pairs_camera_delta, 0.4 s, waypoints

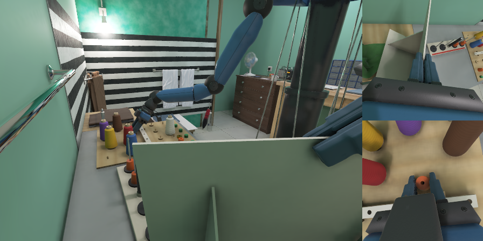R -265 55 1004, -57 82 5, -41 -33 85, 30. L 150 26 190, -73 60 33, -4 -52 85, 7. Base. Camera 443, 2 -93 -36

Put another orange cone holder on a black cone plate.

R: position x=+0 y=-12 z=-4 rotation rx=-0.1 ry=+0.0 rz=+0.1 grip=-30 | L: position x=+1 y=-1 z=+0 grip=-7 | base forward=+0 left=+0 turn_left=+0.0
